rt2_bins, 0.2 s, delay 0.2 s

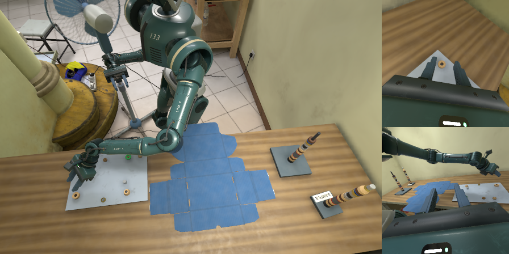R 301 -14 244, 12 99 0, 99 -12 1, 42. L 670 271 119, 76 10 -65, 13 -99 0, 42. Base. Camera 405 750 967, -30 -45 -84, -84 54 1

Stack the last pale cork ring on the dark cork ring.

0 128 128 128 128 128 128 157 135 129 112 128 128 127 157 128 128 128
